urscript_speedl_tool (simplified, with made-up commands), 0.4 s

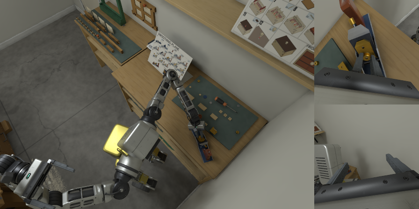R -368 638 30, 92 24 -31, -30 -7 -95, 110. L 218 1264 398, 29 82 -49, -89 42 18, 21. Base. Camera 1321, -6 88 46, 100 7 0

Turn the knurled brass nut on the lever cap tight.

right: speedl(in_tool([0.000, 0.000, 0.000, 0.00, 0.00, 0.00]), a=5)
right: rq_move(0)
left: speedl(in_tool([0.000, 0.003, 0.001, 0.40, -0.01, 1.66]), a=5)
left: rq_move(220)
set_base([0.000, 0.000, 0.000])
